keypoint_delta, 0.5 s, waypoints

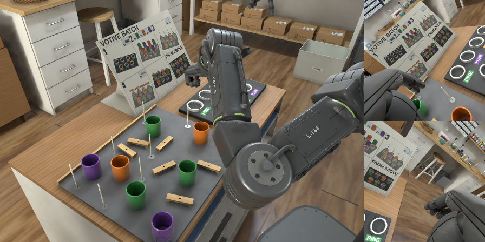R 287 326 1067, 0 100 0, -59 0 81, 81, tips 13 -10 103, 18 89 104, 3 90 105, -11 90 102, -24 88 86. L 64 434 688, 10 99 6, 55 -1 -83, 81, tips 13 11 103, 20 -89 104, 6 -90 105, -9 -33 55, -18 -32 51. Base. Camera 662, 0 62 79, 100 -1 0

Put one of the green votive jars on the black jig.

R500500500500501500500501500 L421535581497500496524497511t500500500i500500500m500500500r500500500l501500500 B500500500
